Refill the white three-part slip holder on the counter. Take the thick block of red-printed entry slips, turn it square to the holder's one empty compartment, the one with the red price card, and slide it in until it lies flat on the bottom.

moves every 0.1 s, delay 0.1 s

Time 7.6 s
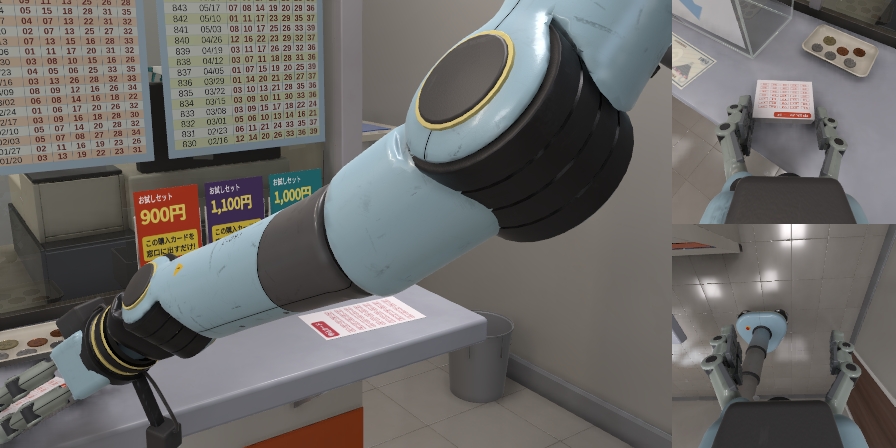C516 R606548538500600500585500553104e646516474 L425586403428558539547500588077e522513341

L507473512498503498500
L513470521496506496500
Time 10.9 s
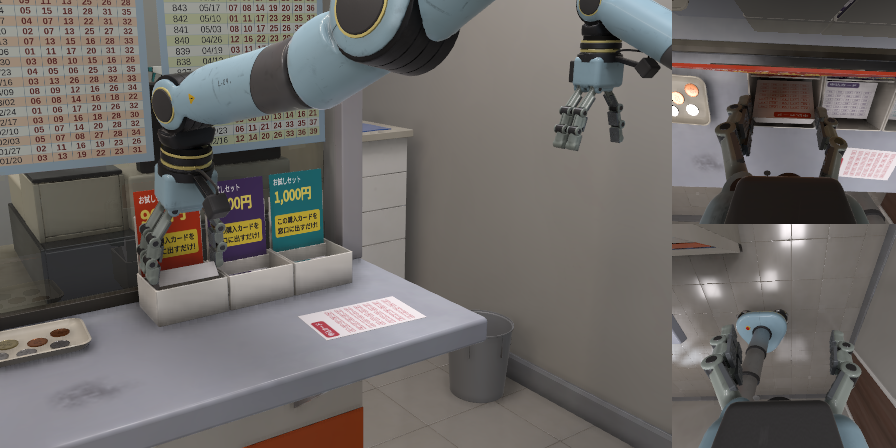C516 R606547538500600500585500553104e646517474 L448576471488597519585500553076e512496410

hold
hold
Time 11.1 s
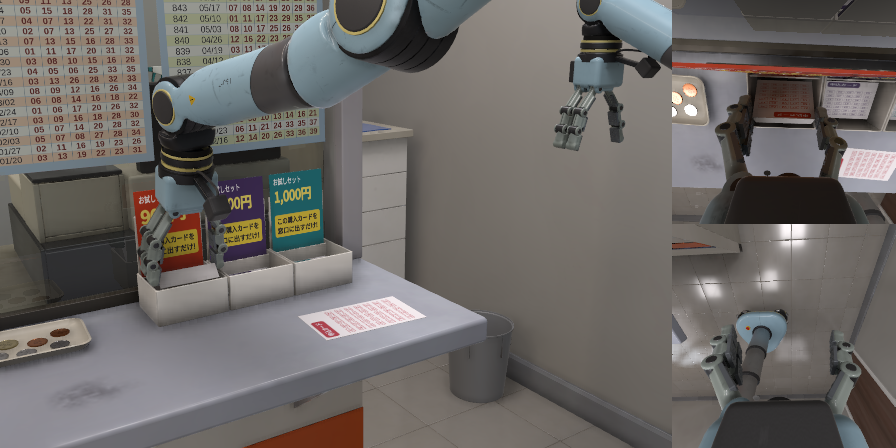C516 R606547538500600500585500553104e646517474 L448576470488597519585500553076e512496410

hold
L500499500500500500513
hold
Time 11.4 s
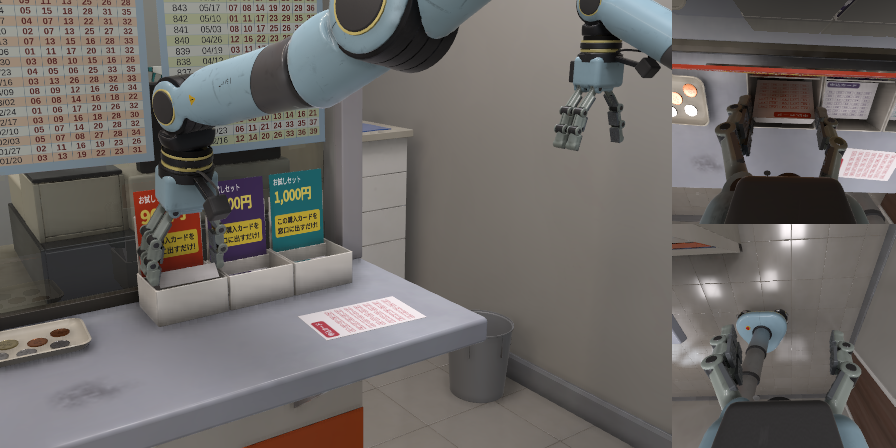C516 R606547538500600500585500553104e646517474 L448576471488597519585500553076e512496410

hold
hold
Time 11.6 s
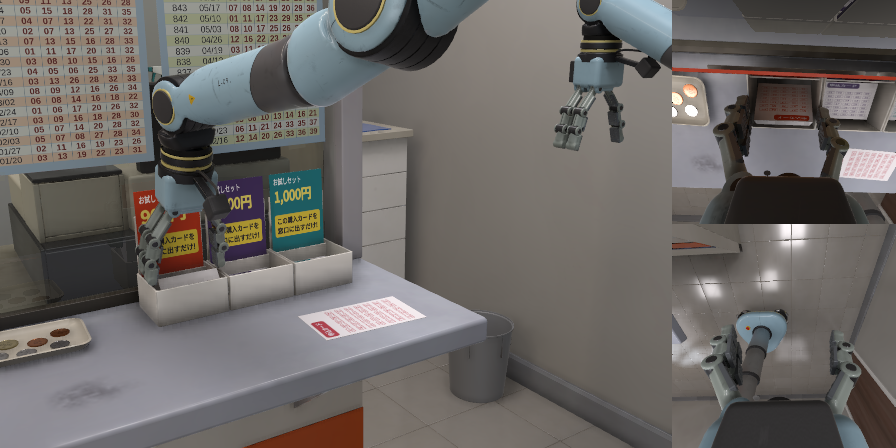C516 R606547538500600500585500553104e646516474 L448576471488597519585500553090e512495411

L500496499501500500514
L500489499502500501500
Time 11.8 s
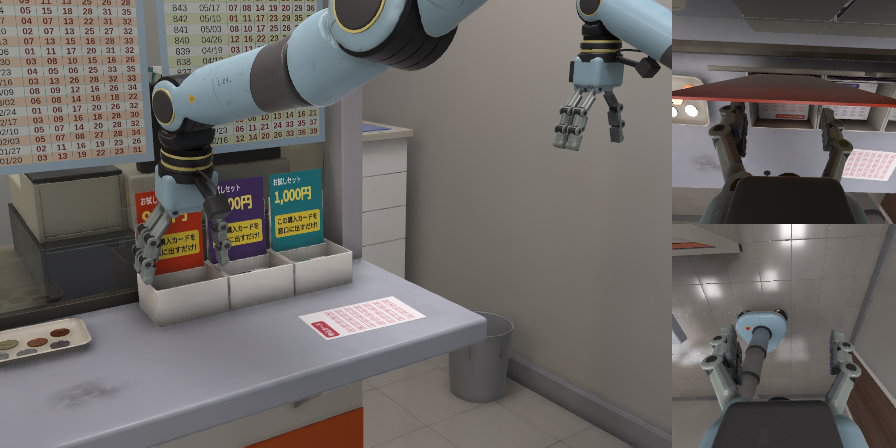C516 R606547538500600500585500553104e646516474 L448576471488597519585500553092e512496410

L502479496503500502500
L504470493504499502500
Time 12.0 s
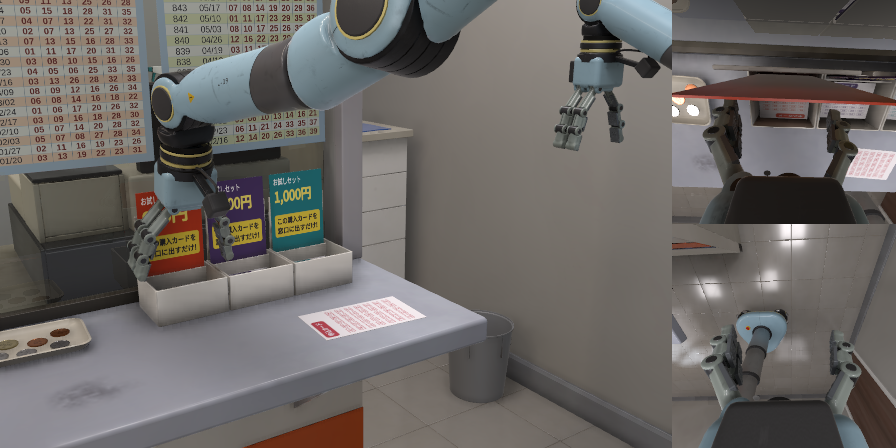C516 R606548538500600500585500553104e646516474 L448573471487597521585500553104e513501406

L506465489504499503500
L509464485505500503500
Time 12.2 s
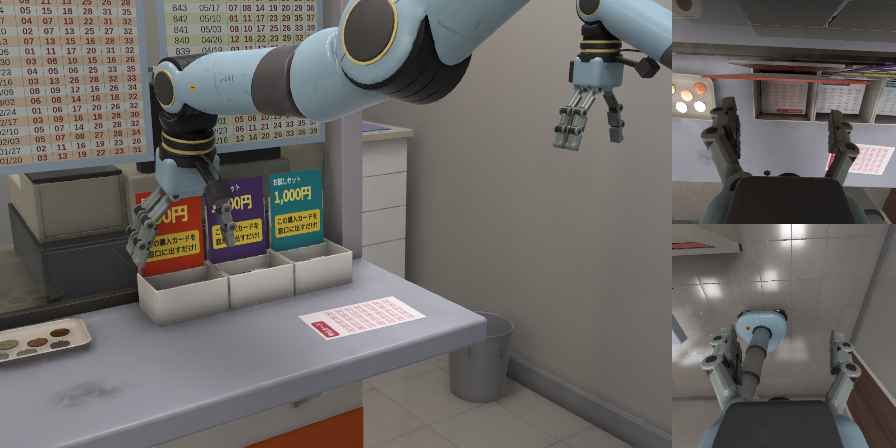C516 R606548538500600500585500553104e646516474 L448568469486596522585500553104e514503402

L511467483505500503500
L512470482505500502500
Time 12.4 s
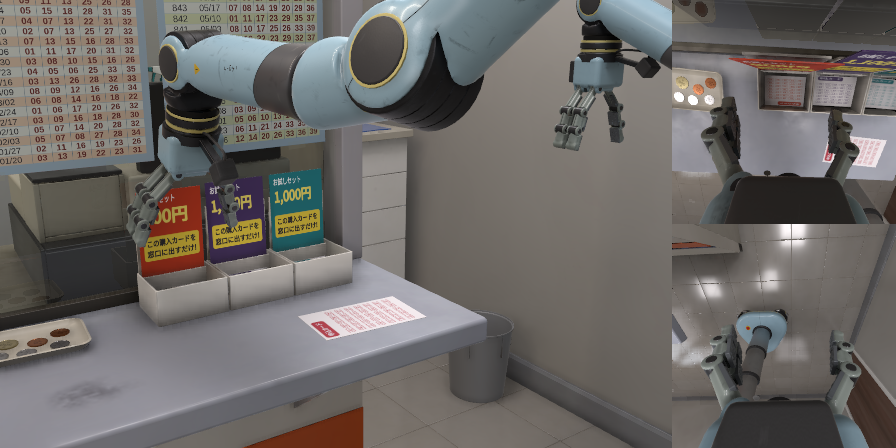C516 R606548538500600500585500553104e646516474 L450561467483595525584501553104e515508395

L510476484504501501500
L507483487503501501500
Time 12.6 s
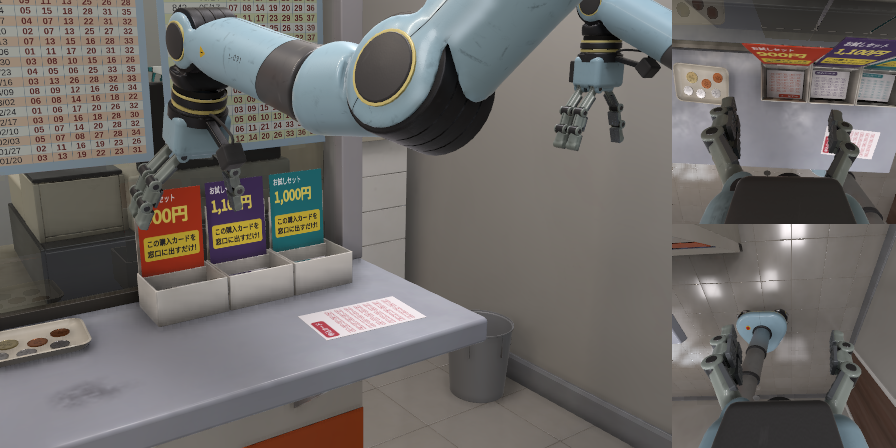C516 R606547538500600500585500553104e646516474 L453553462480593530584501554104e515511384

L504490493
L502496497
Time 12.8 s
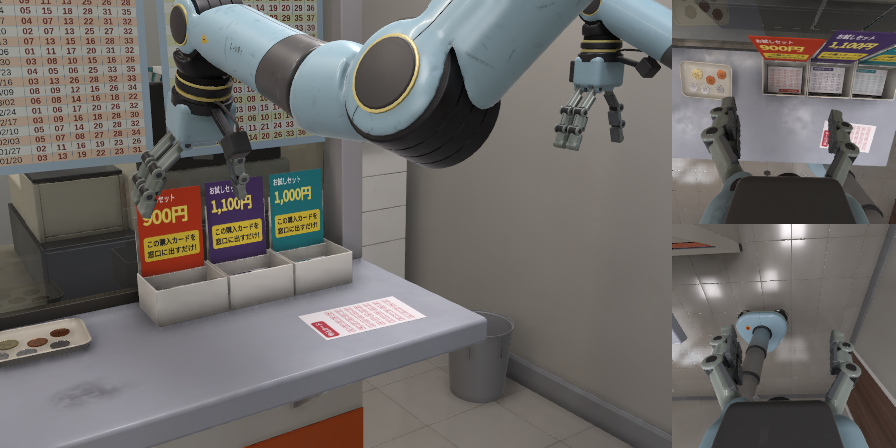C516 R607547538500600500585500553104e646516474 L454550460480593531585501553104e515512382

hold
hold
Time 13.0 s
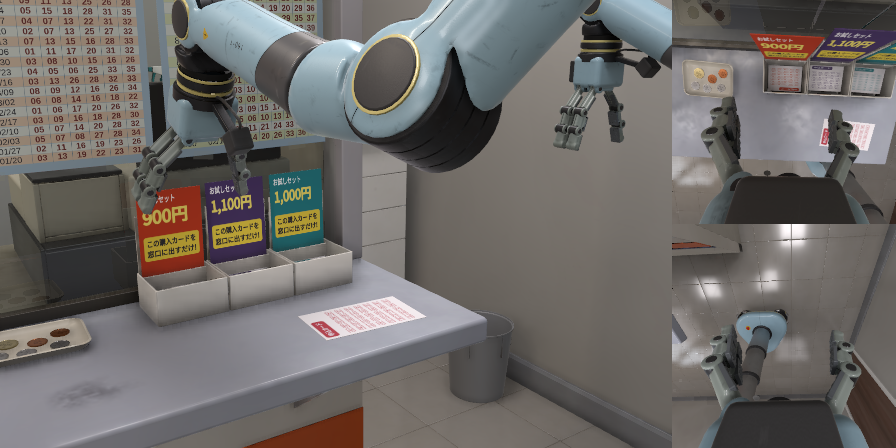C516 R606547538500600500585500553104e646516474 L455549459480593531585501553104e515512380

hold
hold
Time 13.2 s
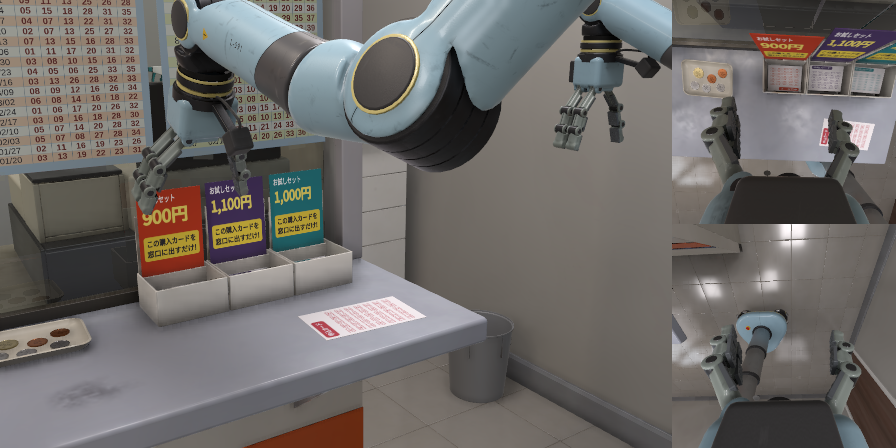C516 R606547538500600500585500553104e646516474 L455549460480593531585500553104e515512380

hold
hold
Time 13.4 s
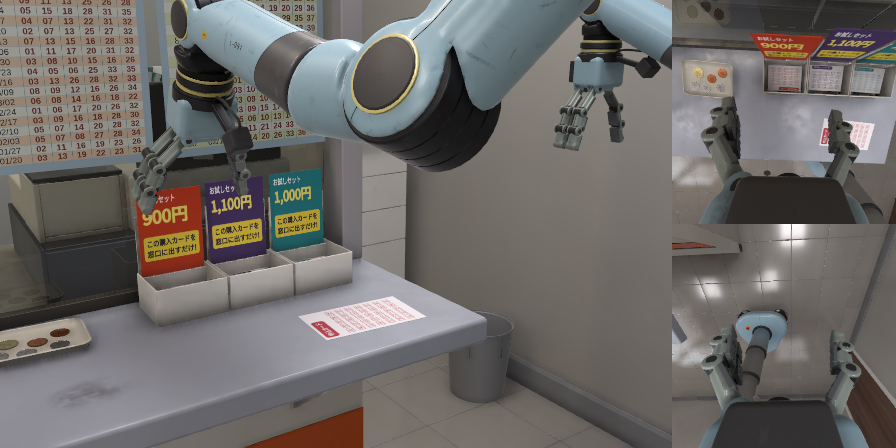C516 R606547538500600500585500553104e646516474 L455549459480593531585500553104e515512380

hold
hold
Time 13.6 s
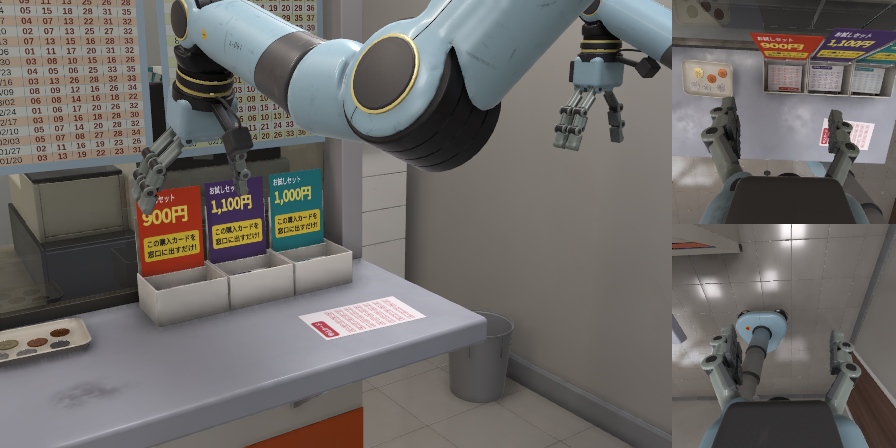C516 R606547538500600500585500553104e646517474 L455549459480593531585500553104e515512380

hold
hold
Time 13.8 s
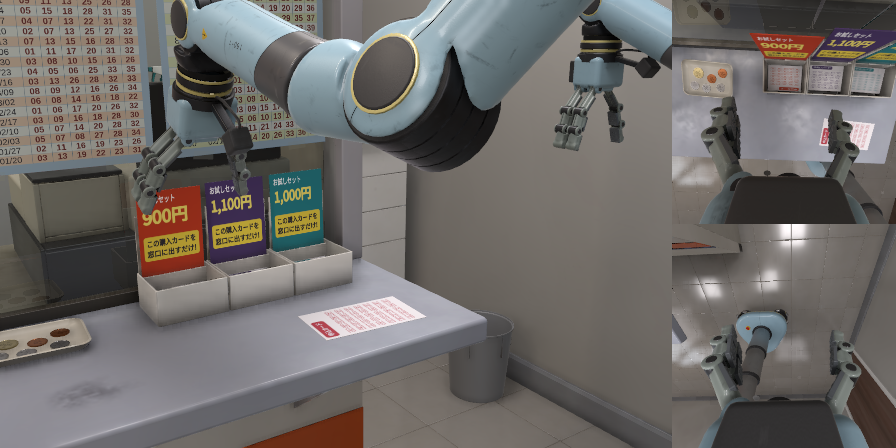C516 R606547538500600500585500553104e646517474 L455549459480593531585500553104e515512380

done
